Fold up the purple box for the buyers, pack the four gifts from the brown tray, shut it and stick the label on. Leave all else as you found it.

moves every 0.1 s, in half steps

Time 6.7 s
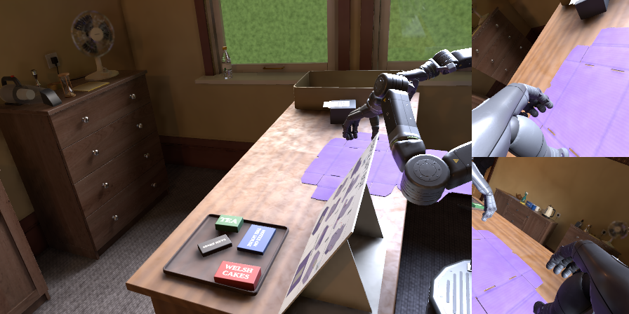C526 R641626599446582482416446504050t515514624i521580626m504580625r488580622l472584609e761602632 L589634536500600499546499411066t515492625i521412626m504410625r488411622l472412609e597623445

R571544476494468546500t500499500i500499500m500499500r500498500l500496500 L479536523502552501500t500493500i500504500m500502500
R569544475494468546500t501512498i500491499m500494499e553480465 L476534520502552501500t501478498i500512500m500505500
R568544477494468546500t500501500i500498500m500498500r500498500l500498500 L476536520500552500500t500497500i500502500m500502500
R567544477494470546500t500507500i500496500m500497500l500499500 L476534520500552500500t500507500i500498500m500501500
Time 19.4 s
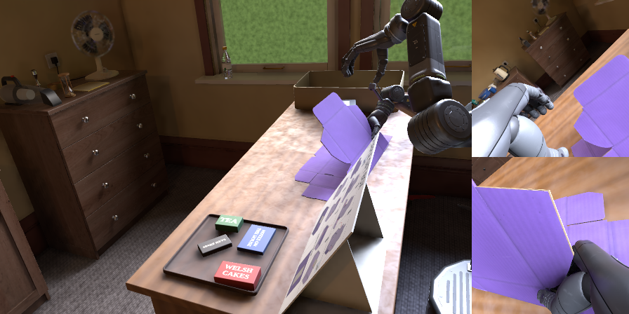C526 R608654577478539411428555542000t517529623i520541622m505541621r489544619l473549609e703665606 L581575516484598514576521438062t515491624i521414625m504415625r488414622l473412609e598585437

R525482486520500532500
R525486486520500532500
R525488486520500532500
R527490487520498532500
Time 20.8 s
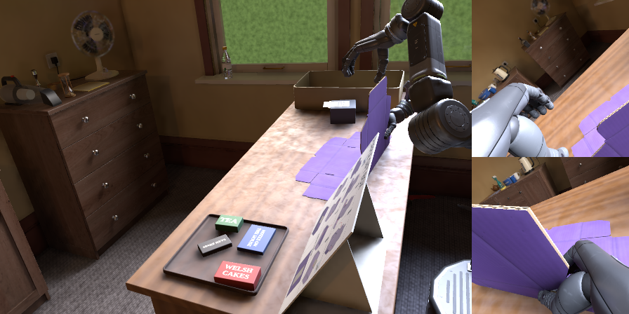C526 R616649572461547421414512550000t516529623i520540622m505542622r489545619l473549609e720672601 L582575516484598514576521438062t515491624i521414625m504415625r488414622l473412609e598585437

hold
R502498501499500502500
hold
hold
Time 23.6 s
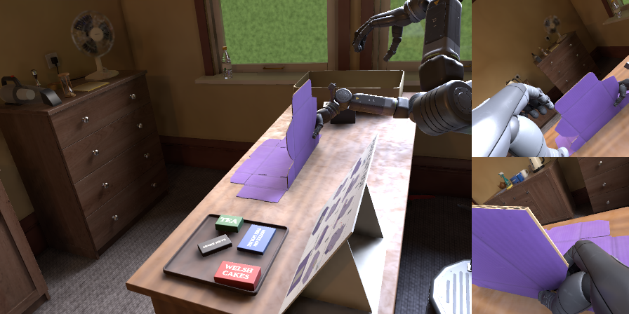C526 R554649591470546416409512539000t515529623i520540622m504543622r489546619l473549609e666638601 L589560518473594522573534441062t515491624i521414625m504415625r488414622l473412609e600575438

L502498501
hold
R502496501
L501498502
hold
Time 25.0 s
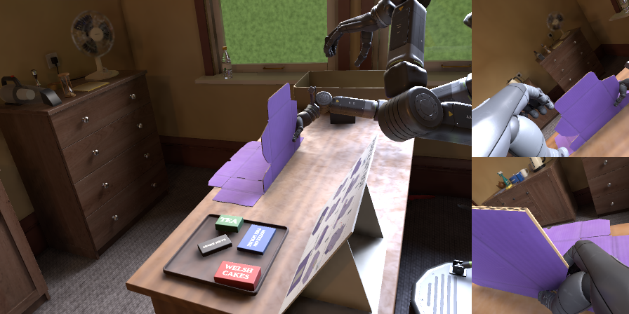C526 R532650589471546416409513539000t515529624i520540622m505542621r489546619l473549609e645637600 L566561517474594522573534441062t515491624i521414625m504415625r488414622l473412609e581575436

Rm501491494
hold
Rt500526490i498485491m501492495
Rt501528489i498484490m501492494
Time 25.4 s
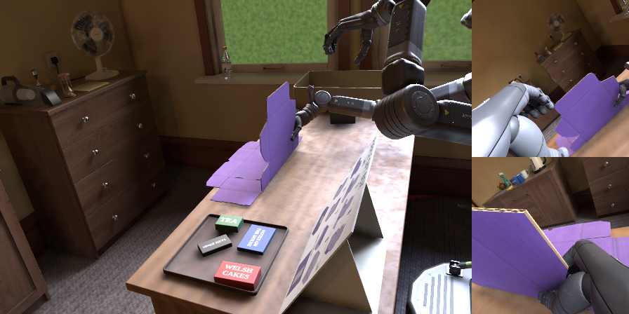C526 R533649589470546416409512539000t515529624i520540622m505542621r488547619l473549609e645638600 L569559517473594522572535441062t515491624i521414625m504415625r488414622l473412609e579575436

Rt501530488i498483489m501491494r500499500
hold
hold
hold
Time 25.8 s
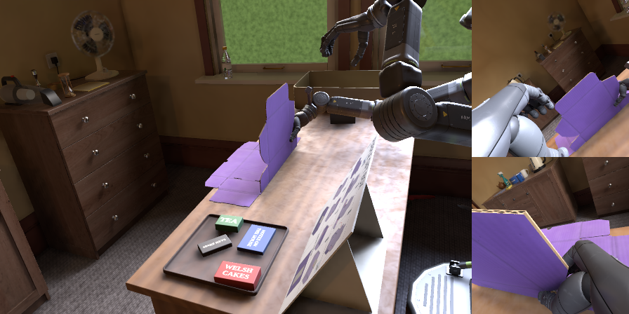C526 R532649589470546416409512539000t515529624i520540621m505542621r488546619l473549609e644637600 L566560517474594522573534441062t515491624i521414625m504415625r488414622l473412609e579575436

L506496500
hold
Rt501522493i498488493m501493496
Rt500507499i500496498m500498499
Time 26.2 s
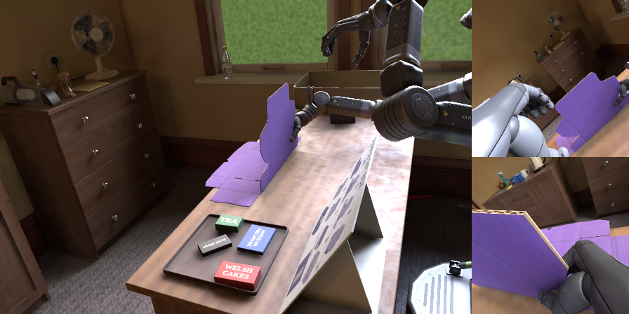C526 R532649589470546416409512539000t515528624i520540621m505542621r488546619l473549609e644638600 L567560517473594522573534441062t515491624i521414625m504415625r488414622l473412609e579575436

Rt500499500i500501500m500501500r500501500l500501500
Ri500501501m500502500r500502500l500502500
Rt500499499i499502501m500502500r500503500l500503500
Rt500499500i500502501m500503500r500503500l500503500
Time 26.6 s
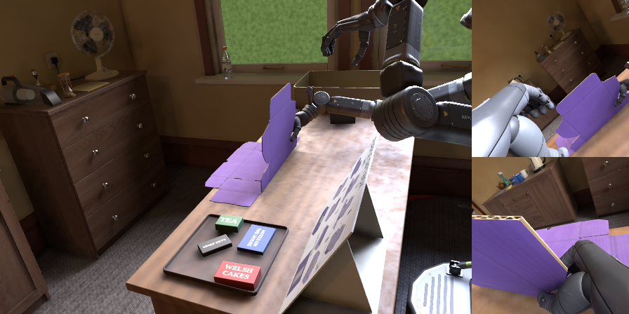C526 R532649589470546416409512539001t515526624i520541622m504544622r488547619l473550609e644638600 L567560517473594522573534441062t515491624i521414625m504415625r488414622l473412609e579575436

Rt500496500i500509501m500509501r499509501l500506500
Rt500491500i500522502m499521502r499516501l499514500
Rt500488500i500524502m500517502r500514501l499518500
Rt500490500i500518501m500515502r501510501
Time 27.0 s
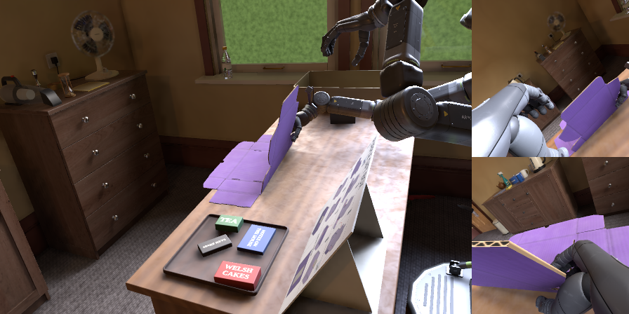C526 R532649589470546416409512539027t515518624i520560625m504562624r487562620l472564610e644638600 L567560517473594522573534441062t515491624i521414625m504415625r488414622l473412609e579575436

Rt500493501i500510501m500508502r500508501l500509500
Rt500497500r500506501
Rt501500500
Rt501502500
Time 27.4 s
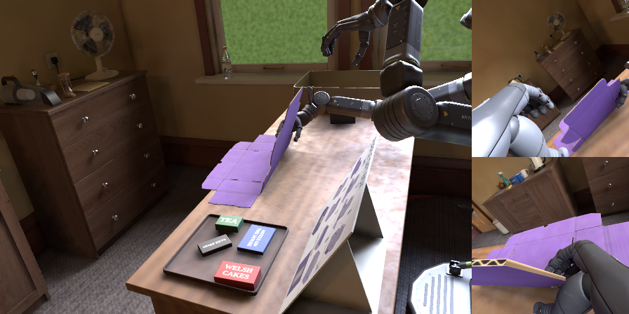C526 R532649589470546416409512539042t515512624i520569625m504569625r487569621l472573609e644637600 L567560517473594522573534441062t515491624i521414625m504415625r488414622l473412609e579575436

R506492508t500503500
R519472545t500503500
R534450580t500503500
R548436590t500503500
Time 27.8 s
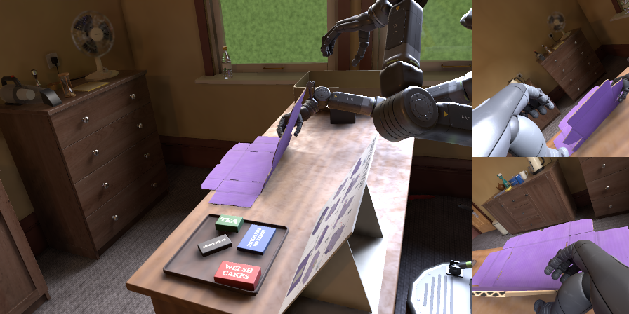C526 R535645597470546417409512539039t515515624i520570626m504570625r487570622l472573610e645635604 L567560516473594522573534441062t515491624i521414625m504415625r488414622l473412609e579575436

R557430572t500504500
R571424536
R583418506
R592418488t500502500e560522539
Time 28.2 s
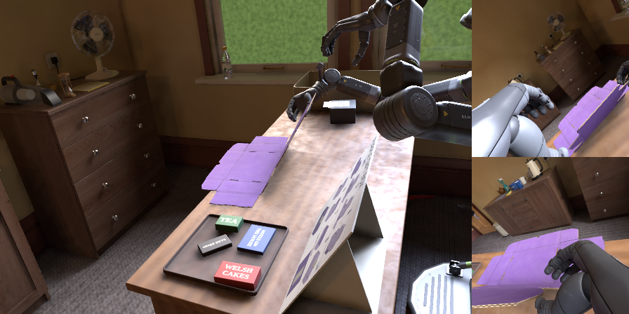C526 R546632606470546417409512540036t515518624i520570626m504570625r487570622l472573610e655634614 L567560517473594522573534441062t515491624i521414625m504415625r488414622l473412609e579575436

R594416484t500503500
R594416484t500504500
R585422484t500504500
R555450490
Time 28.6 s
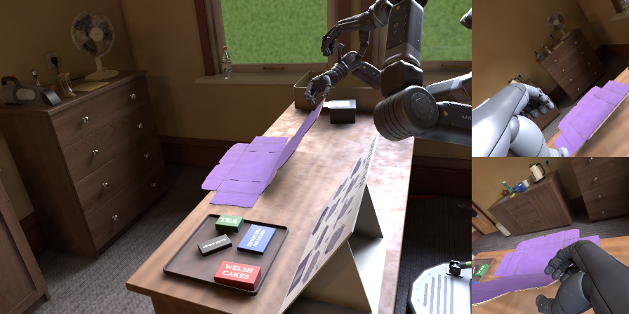C526 R567614603470547417409512540032t515522624i520570626m504570625r487570622l472573610e666636621 L567560517473594522573534441062t515491624i521414625m504415625r488414622l473412609e579575436

hold
hold
R499498498
hold
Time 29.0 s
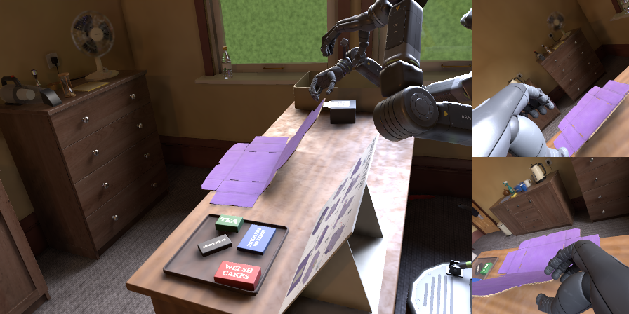C526 R569612603470546417409513539031t516524624i520570626m504570625r487570622l472573610e667635622 L567560517473594522573534441062t515491624i521414625m504415625r488414622l473412609e579575436

hold
R503496497
hold
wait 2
R502496499
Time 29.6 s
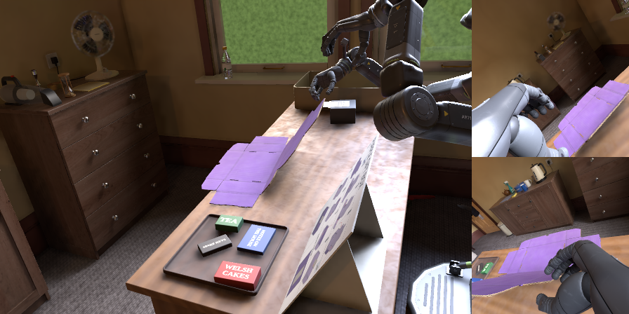C526 R569611602470546416409513539030t516524624i520570626m504570625r487570622l472573610e667635622 L567560517473594522573534441062t515491624i521414625m504415625r488414622l473412609e579575436

R501494498498500499500
R502492494494502498500
R502488492491502495500
R503484488489502493500
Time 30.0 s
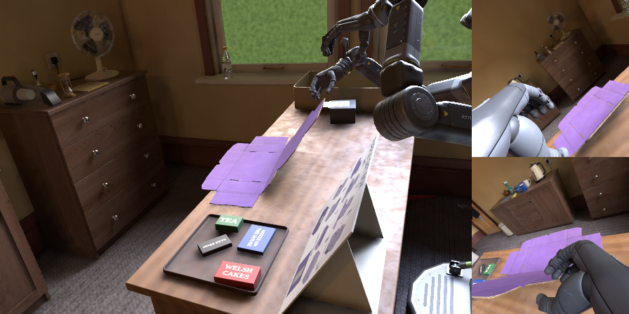C526 R569610601470544415409515539030t516524624i520570626m504570625r487570622l472573610e667635622 L567560517473594522573534441062t515491624i521414625m504415625r488414622l473412609e579575436

R502480486486502492500
R500478484482504489500e495486503
R501474482478506488500e496482507
R501470480475506485500e496480507
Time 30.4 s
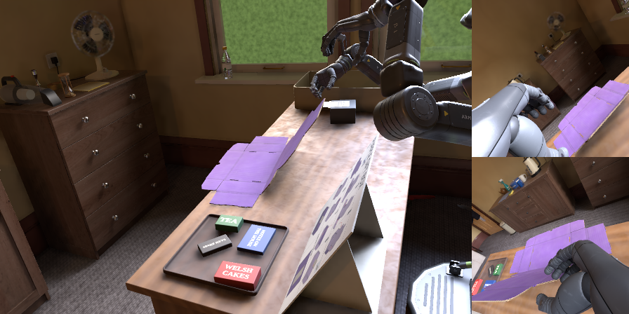C526 R569606598471535411412527539030t516524624i520570626m504570625r487570622l472573610e666632623 L567560517473594522573534441062t515491624i521414625m504415625r488414622l473412609e579575436

R502470478474506482500e493480504
R502468476471508478500e493476504
R504466472470508475500e493476504
R505464472466508472500e492474506
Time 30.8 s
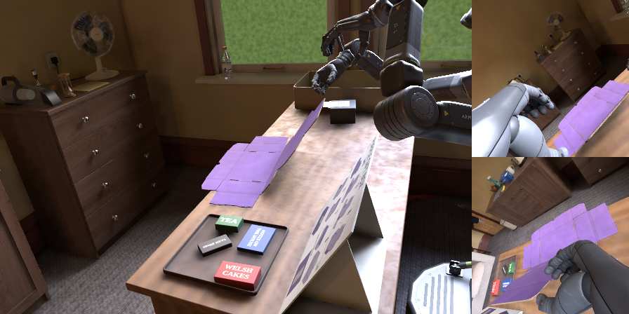C526 R569599593470521407420547536030t516524624i520570626m504570625r487570622l472573610e665628624 L567560517473594522573534441062t515491624i521414625m504415625r488414622l473412609e579575436

R506462471464510472500e492472506
R505462472463512467500e492470506
R506462471462512465500e492468506
R508464471461514460500e492466506
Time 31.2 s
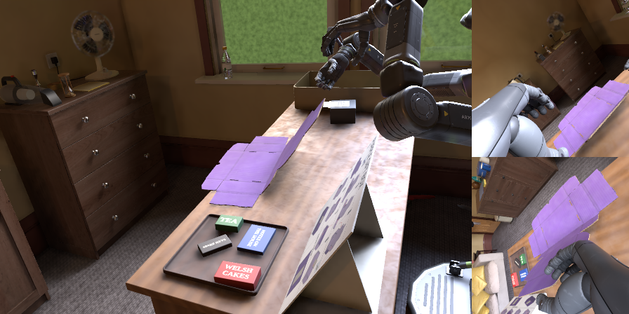C526 R570591587466504406436572526030t516524624i520570626m504570625r487570622l472573610e664622625 L567560517473594522573534441062t515491624i521414625m504415625r488414622l473412609e579575436

R508466471462516456500e495464505
R510466472463516455500e495462505
R512468472461518452500e495462505
R513472475462520448500e496462505
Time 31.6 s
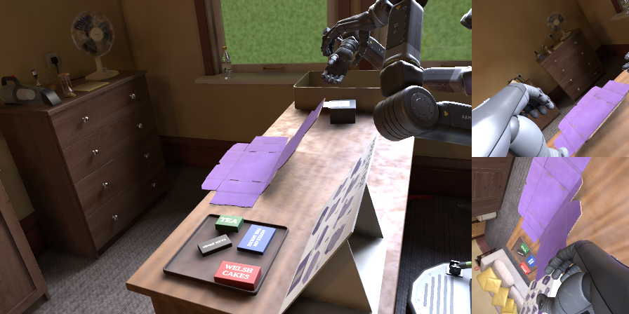C526 R571585582456493410461591512030t516524624i520570626m504570625r487570622l472573610e663615627 L567560517473594522573534441062t515491624i521414625m504415625r488414622l473412609e579575436

R515474475463520446500e497460503
R517478476465522445500e499458504
R519480476466524441500e499458502
R523482477467526439500e499460502
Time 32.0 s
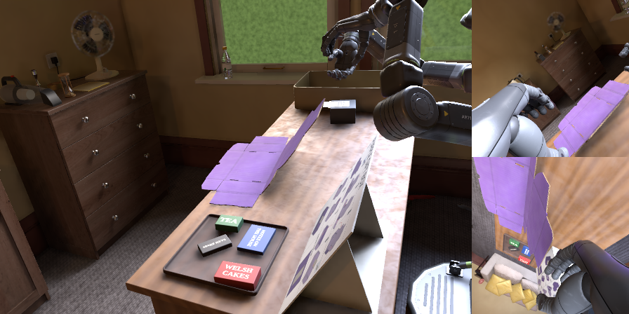C526 R573580578440491421498600491030t516524624i520570626m504570625r487570622l472573610e663606627 L567560517473594522573534441062t515491624i521414625m504415625r488414622l473412609e579575436

R525484478467528437500e501458502
R528488481469528438500e505460504
R532488482472530436500e504460501
R534490482474532435500e504460499
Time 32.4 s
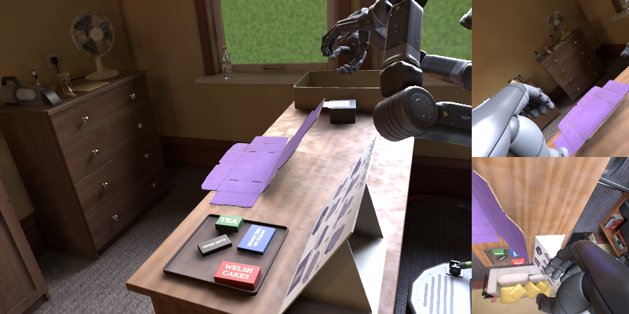C526 R578578574423508437540584463030t516524624i520570626m504570625r487570622l472573610e664598628 L567560517473594522573534441062t515491624i521414625m504415625r488414622l473412609e579575436

R536492483476532435500e506460500
R539492486478532436500e508460500
R541492486481534435500
R543490487483534435500
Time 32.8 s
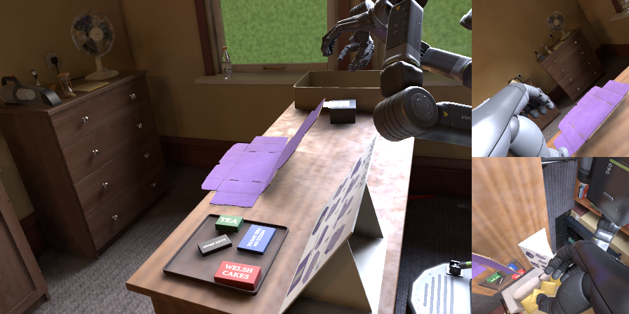C526 R585578572420536452560553440030t516524624i520570626m504570625r487570622l472573610e665590628 L567560517473594522573534441062t515491624i521414625m504415625r488414622l473412609e579576436

R545490487484534438500
R547490488485536440500e513468499
R547490488487536441500e513462497
R546486490489534443500e515466498
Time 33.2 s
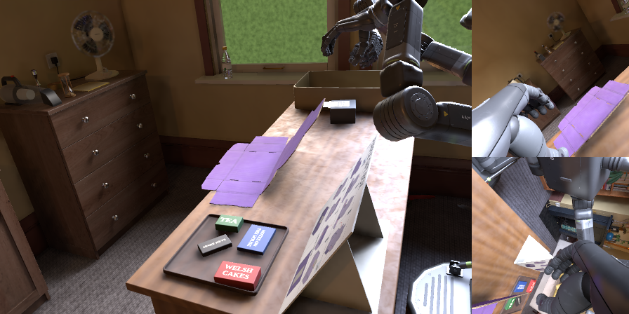C526 R595577570432565466558519421030t516524624i520570626m504570625r487570622l472573610e668583628 L567560517473594522573534441062t515491624i521414625m504415625r488414622l473412609e579575436

R544486489490532445500e511470497
R544486491491532448500
R542484491493532450500 L502498501
R540484490494530453500
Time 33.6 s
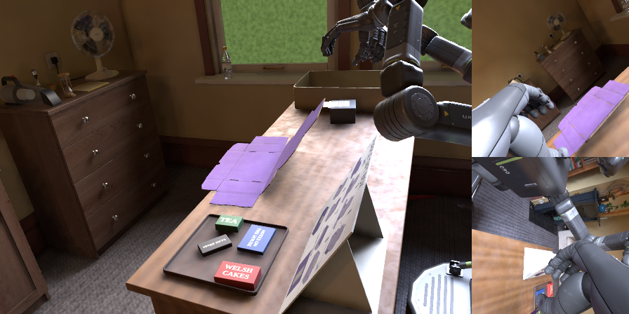C526 R604576568453585474541495409030t516524624i520570626m504570625r487570622l472573610e671577627 L567560517473594522573534441062t515491624i521414625m504415625r488414622l473412609e579575436

R540484490496528455500
R538484492497526460500
R533484493495524464500
R529484493497522466500
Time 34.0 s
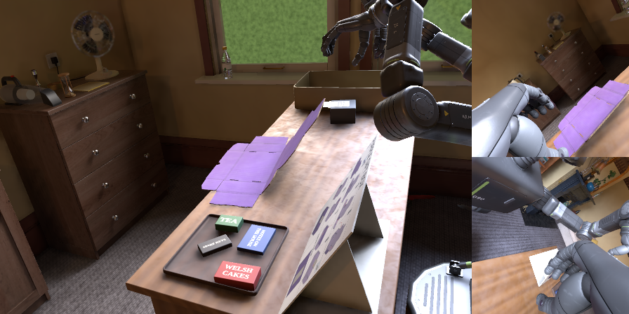C526 R612573567475595479520483403030t516524624i520570626m504570625r487570622l472573610e673573627 L567560517473594522573534441062t515491624i521414625m504415625r488414622l473412609e579575436

R524486494498520470500
R522486494499518473500
R521488493498514477500e511484497
R518488495499512481500e509484496
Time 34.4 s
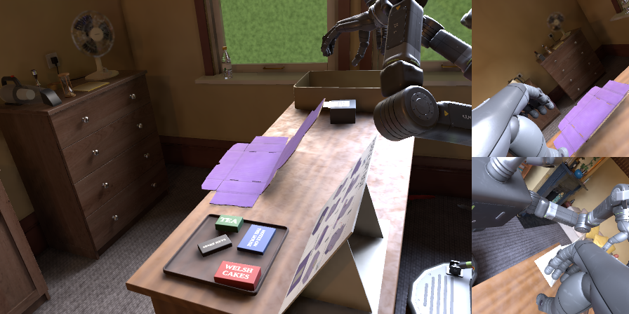C526 R617571566492598480504480402030t516524624i520570626m504570625r487570622l472573610e674570626 L567560517473594522573534441062t515491624i521414625m504415625r488414622l473412609e579575436

R516490496500510485500
R511492497499508489500
R507496498
R504498499
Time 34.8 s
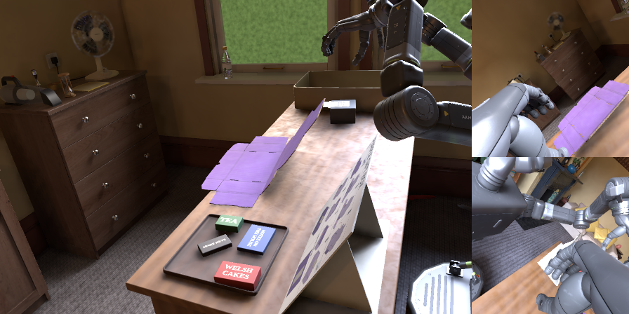C526 R619570565499598479497479402030t516524624i520570626m504570625r487570622l472573610e676569626 L567560517473594522573534441062t515491624i521414625m504415625r488414622l473412609e579575436

R502498499500500500500
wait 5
R502500501
hold
hold
hold
B500501500
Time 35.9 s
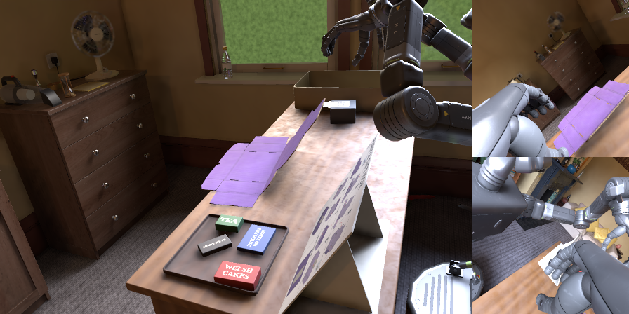C526 R619570565499598479496479402030t516524624i520570626m504570625r487570622l472573610e676569626 L567560517473594522573534441062t515491624i521414625m504415625r488414622l473412609e579575436

B498508500
B495520500
B491533500
B487545500
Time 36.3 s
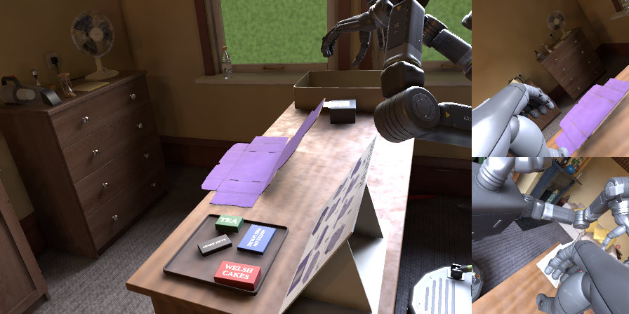C526 R618570560499598478496478402030t516524624i520570626m504570625r487570622l472573610e674569619 L566560511473594521573534441062t515491624i521414625m504415625r488414622l473412609e577575429

B485554500
B483561500
B483563500
B482563500
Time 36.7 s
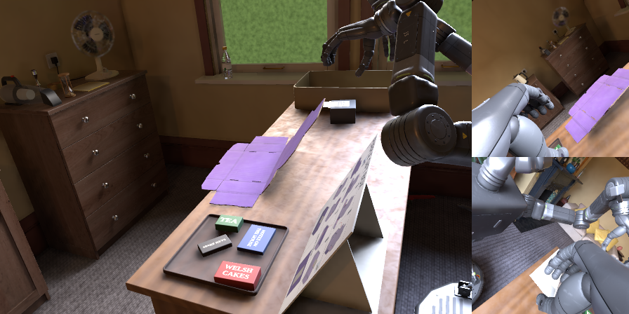C526 R613570534499598479497479402030t516524624i520570626m504570625r487570622l472573610e669569595 L560560485473594522573534441062t515491624i521414625m504415625r488414622l473412609e572575405

B484558500
B486551500
R505500505 B489542500
B492530500
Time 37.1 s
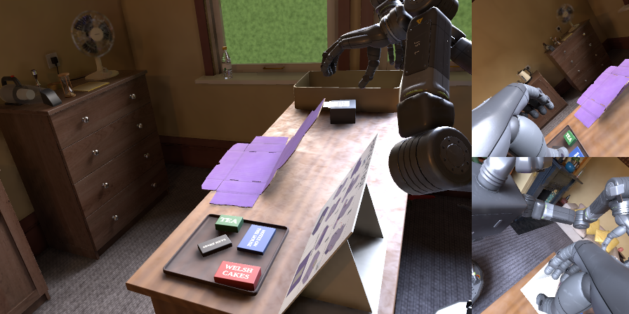C526 R608570511499598479496479402030t516524624i520570626m504570625r487570622l472573610e665569573 L556560462473594522573535441062t515491624i521414625m504415625r488414622l473412609e568575383

B495517500
hold
hold
R504498501500500500500 B500500500
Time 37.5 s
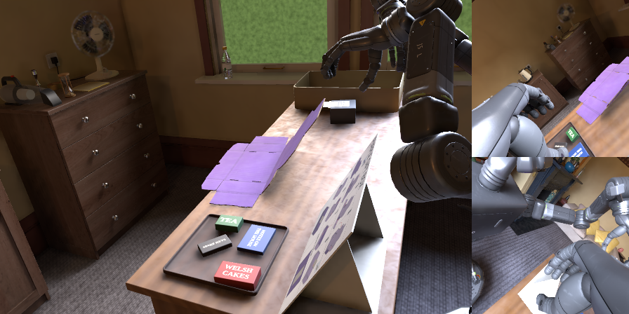C526 R608570508499598479496479402030t516524624i520570626m504570625r487570622l472573610e664569569 L555560459473594522573534441062t515491624i521414625m504415625r488414622l473412609e567575379

B500502500
R501496490 B499504500
B499506500
R502498499 B498507500
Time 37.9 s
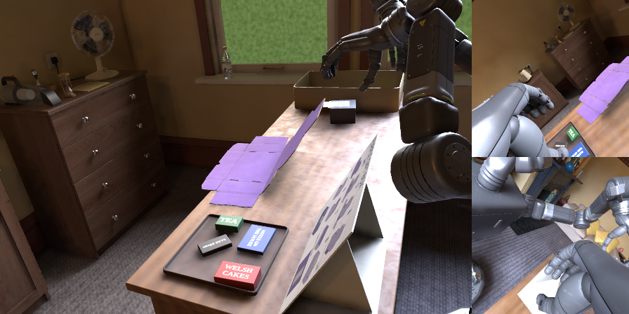C526 R607570507499598479496479402030t516524624i520570626m504570625r487570622l472573610e663569567 L555560458473594522573534441062t515491624i521414625m504415625r488414622l473412609e567575377

B498507500
B498507500
B498507500
B498508500
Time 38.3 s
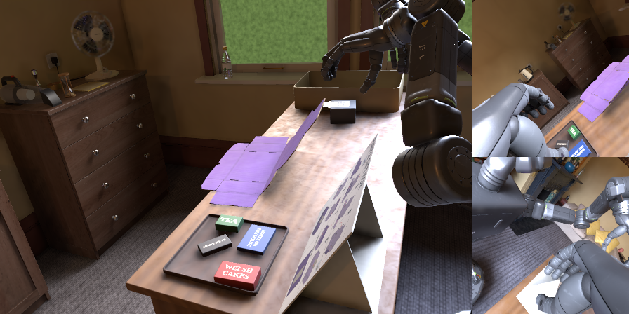C526 R607570504499598479496479402030t516524624i520570626m504570625r487570622l472573610e663569564 L554560455473594522573534441062t515491624i521414625m504415625r488414622l473412609e566575374

B497509500
B497510500
B497510500
B497510500
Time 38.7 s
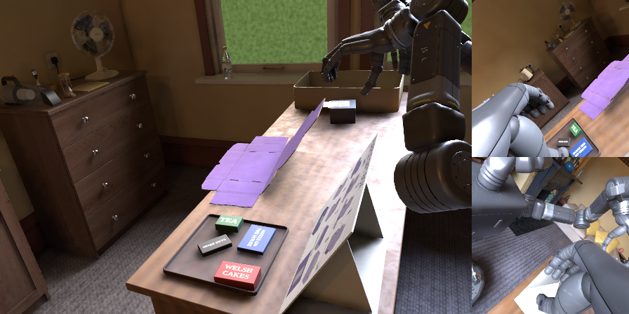C526 R606570500499598479496479402030t516524624i520570626m504570625r487570622l472573610e662569560 L553560451473594522573534441062t515491624i521414625m504415625r488414622l473412609e565575370

B497511500
B497511500
B497511500
B497511500
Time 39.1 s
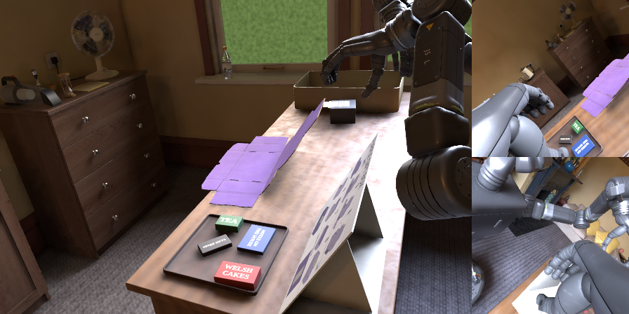C526 R605570495499598479496479402030t516524624i520570626m504570625r487570622l472573610e661569556 L552560446473594522573534441062t515491624i521414625m504415625r488414622l473412609e564575366

B497511500
B497511500
B497510500
B497510500
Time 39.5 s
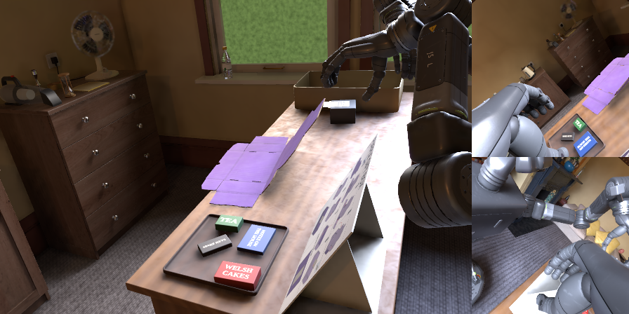C526 R604570490499598479496479402030t516524624i520570626m504570625r487570622l472573610e660569551 L551560442473594522573534441062t515491624i521414625m504415625r488414622l473412609e563575361

B498510500
B498510500
B498509500
B497508500
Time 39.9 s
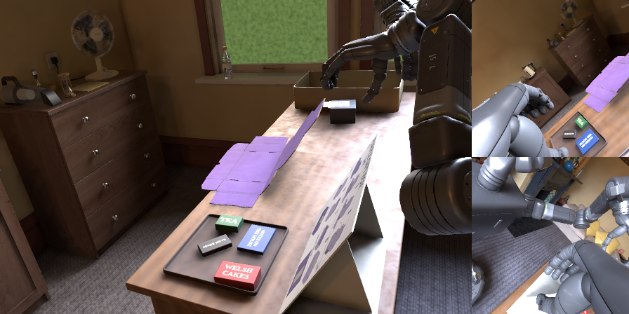C526 R603570486499598479496479402030t516524624i520570626m504570625r487570622l472573610e659569547 L550560438473594522573534441062t515491624i521414625m504415625r488414622l473412609e562575357

B498508500
B498507500
B498506500
B498505500
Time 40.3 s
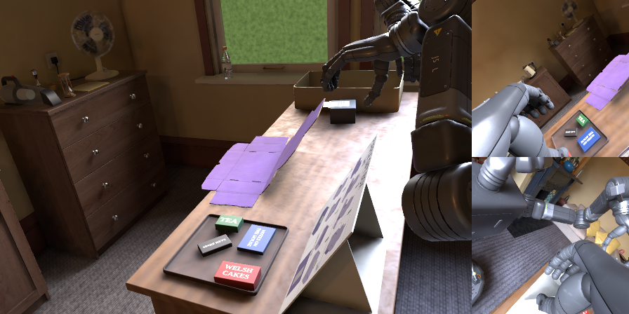C526 R602570484499598479496479402030t516524624i520570626m504570625r487570622l472573610e659569544 L550560435473594522573534441062t515491624i521414625m504415625r488414622l473412609e562575354

B499505500
B499504500
B499503500
hold
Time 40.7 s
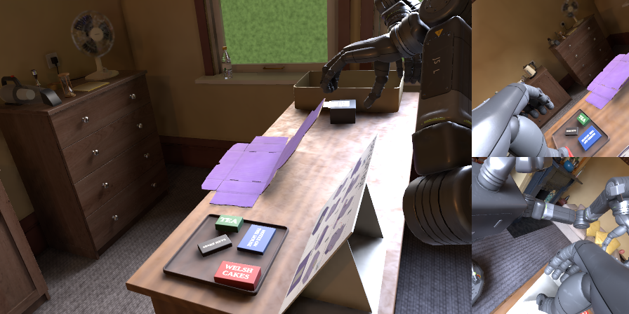C526 R602570482499598479496479402030t516524624i520570626m504570625r487570622l472573610e658569542 L549560433473594522573534441062t515491624i521414625m504415625r488414622l473412609e562575353

hold
hold
hold
hold
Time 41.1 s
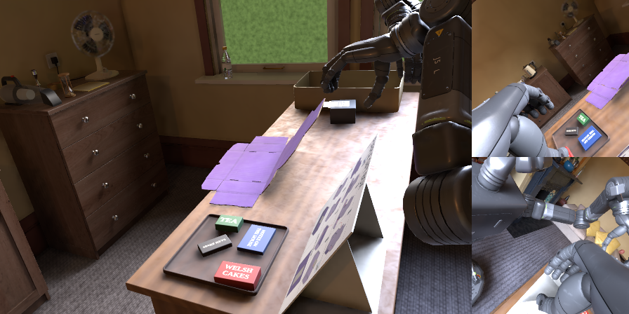C526 R602570482499598479496479402030t516524624i520570626m504570625r487570622l472573610e658569542 L550560433473594522573534441062t515491624i521414625m504415625r488414622l473412609e562575353

hold
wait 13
B505506501
B513517502
B523530503
